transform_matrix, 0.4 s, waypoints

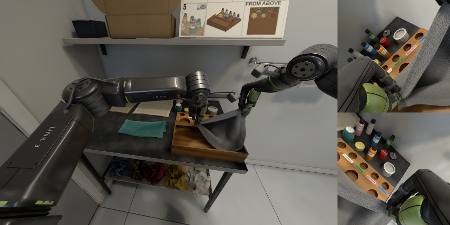R 535 -236 191, -1 5 -100, 98 19 0, 0, tips 15 42 123, 17 56 126, 4 54 125, -13 49 122, -27 50 109. L 515 -71 125, -1 -4 -100, -98 22 0, 0, tips 16 -43 123, 18 -57 126, 3 -55 125, -12 -49 122, -28 -51 109. Base. Head 8 35. Camera 109 11 444, 81 11 -58, 14 -99 0
right matrix: -0.193 0.981 -0.007 0.535 0.980 0.193 0.049 -0.236 0.049 0.002 -0.999 0.191; gripper: 0.000; thumb: 0.015 0.042 0.123; index: 0.017 0.056 0.126; middle: 0.004 0.054 0.125; ring: -0.013 0.049 0.122; little: -0.027 0.050 0.109
left matrix: -0.215 -0.977 -0.007 0.515 -0.976 0.215 -0.044 -0.071 0.045 -0.002 -0.999 0.125; gripper: 0.000; thumb: 0.016 -0.043 0.123; index: 0.018 -0.057 0.126; middle: 0.003 -0.055 0.125; ring: -0.012 -0.049 0.122; little: -0.028 -0.051 0.109
base: 0.000 0.000 0.000
head: 0.140 0.618

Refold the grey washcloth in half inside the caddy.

right matrix: -0.193 0.981 -0.005 0.556 0.980 0.194 0.041 -0.209 0.041 0.003 -0.999 0.110; thumb: 0.019 0.070 0.109; index: 0.019 0.037 0.118; middle: 0.005 0.046 0.121
left matrix: -0.215 -0.977 -0.006 0.547 -0.976 0.215 -0.043 -0.032 0.043 -0.003 -0.999 0.084; thumb: 0.019 -0.068 0.110; index: 0.020 -0.036 0.117; middle: 0.005 -0.048 0.122
head: 0.140 0.621
